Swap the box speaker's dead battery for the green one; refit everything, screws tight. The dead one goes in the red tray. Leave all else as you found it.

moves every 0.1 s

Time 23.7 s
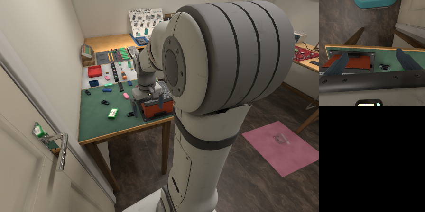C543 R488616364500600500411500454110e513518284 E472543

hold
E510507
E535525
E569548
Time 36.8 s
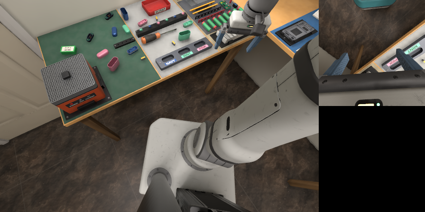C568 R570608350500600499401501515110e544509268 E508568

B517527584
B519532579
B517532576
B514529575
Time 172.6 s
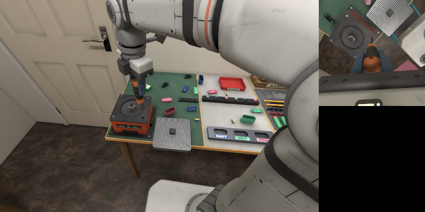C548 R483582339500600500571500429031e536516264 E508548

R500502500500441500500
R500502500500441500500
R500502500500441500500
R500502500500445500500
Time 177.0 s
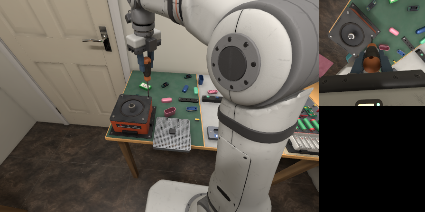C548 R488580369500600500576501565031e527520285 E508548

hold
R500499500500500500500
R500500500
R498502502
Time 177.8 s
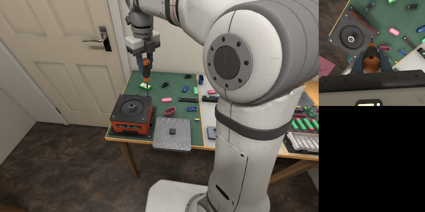C548 R487582370500600500578500563031e526521287 E508548

R500504499500496500500
R501504500500477500500
R501504500500455500500
R501504501500442500500
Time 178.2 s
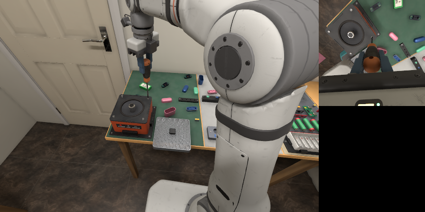C548 R487582370499600500554500584031e527521287 E508548

R500504501500440499500
R500504501500440499500
R500503501500439500500
R501503501500439500500
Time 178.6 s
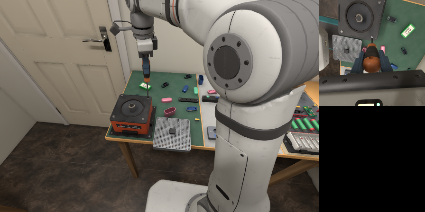C548 R487582371500600500472500596031e526521287 E508548

R500503502500440500500
R499503502501440500500
R499503501501439500500
R499503501501439500500
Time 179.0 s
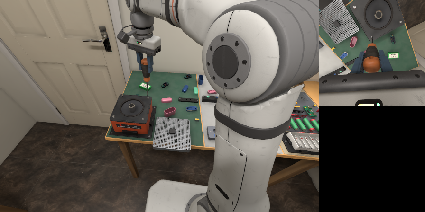C548 R487582371500600500409500542031e526521287 E508548

R499503501501440500500
R499503501500440500500
R499503501500440500500
R499503501500439501500
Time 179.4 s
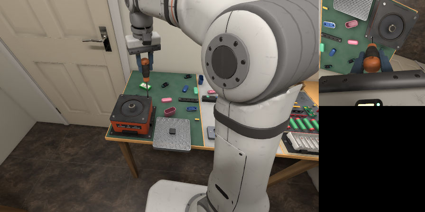C548 R487582371501600499409500459031e526521288 E508548

R499503500501439501500
R499503500501440501500
R498503500500440500500
R499503501500439500500
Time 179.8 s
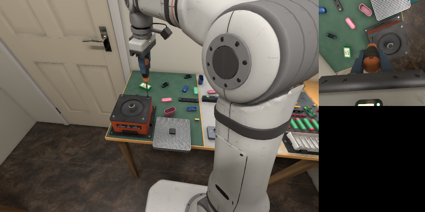C548 R487582371501600500471500404031e526521287 E508548

R499503500500439501500
R500503500500440501500
R499503500500444501500
R499503500500463501500
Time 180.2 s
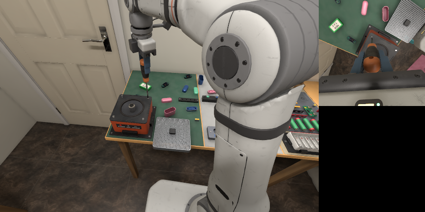C548 R487582371501600500552500415031e526521287 E508548

hold
R499503500500497501500
hold
R499502500
R500498500
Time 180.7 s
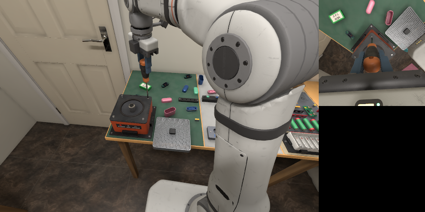C548 R487582371501600500563500422031e526521287 E508548

R500494500500504501500
R500494500500524501500
R500496500500545500500
R499499501499557500500
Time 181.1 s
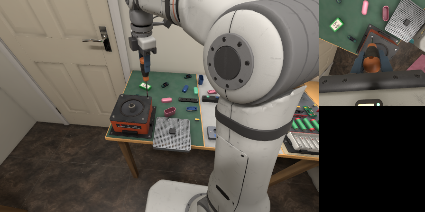C548 R487581371500600500544500410031e526521287 E508548

R499500501500559500500
R500500501500560500500
R501500500500560500500
R501500500499560500500
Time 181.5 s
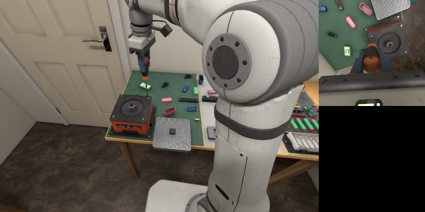C548 R486581371500600500452500412031e526521287 E508548

R501500500500560500500
R501499500500560500500
R501499500500559500500
R501500500500559500500
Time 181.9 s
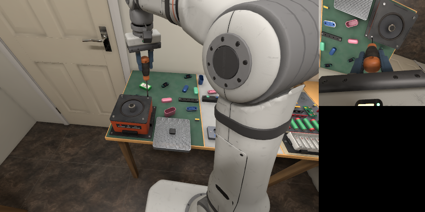C548 R487581371500600500402500478031e526521287 E508548

R500500500500560500500
R500499499500560500500
R500499499500560500500
R501500500500560500500
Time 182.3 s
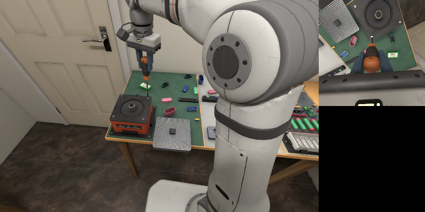C548 R487581371500600500414500550031e526521287 E508548

R501500500500560501500
R500500499500560501500
R500499499500560500500
R500499499500559499500
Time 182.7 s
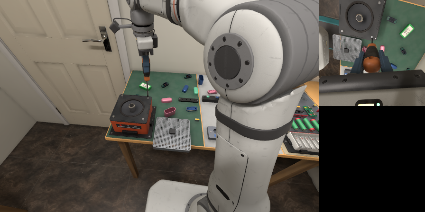C548 R487581371500600500493500600031e526521287 E508548

R500500499500559500500
R499500499500560500500
R499500499500556500500
R500504500500536500500
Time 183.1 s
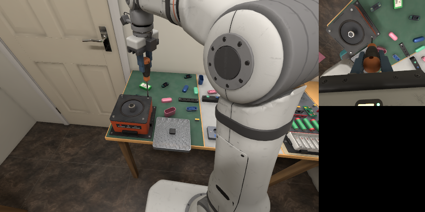C548 R487581370500600500562500579031e526521287 E508548

R500507500500511500500
R501506500500479500500
R500502500500455500500
R501502500500442500500
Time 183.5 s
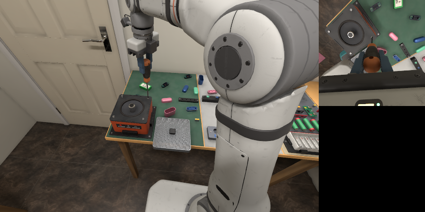C548 R487582370500600500554500584031e526521287 E508548

R500502501500439500500
R500502501500439500500
R500502501500439500500
R500502501500439500500
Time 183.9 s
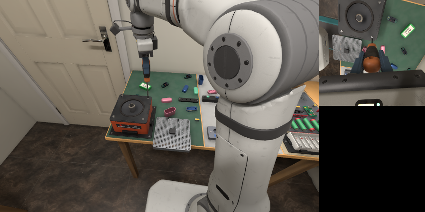C548 R487582371500600500483500598031e526521287 E508548

R500502501501439500500
R500502501501439500500
R499502501501439500500
R499502502500440500500
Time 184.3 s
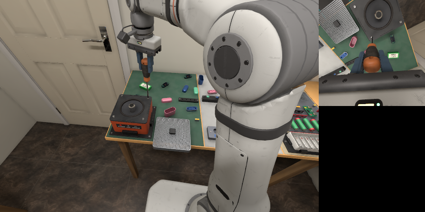C548 R487582371500600500409500542031e526521287 E508548

R499502502500440500500
R499502501501439500500
R499502500501439501500
R499502500501439500500
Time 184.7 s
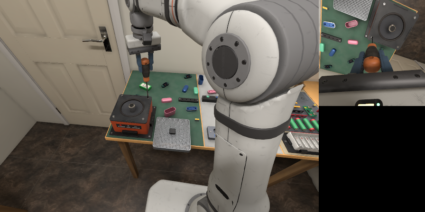C548 R487582371500600500409500459031e526521287 E508548

R499502501500439500500
R499502501500439500500
R499502500500439501500
R499502500501439501500
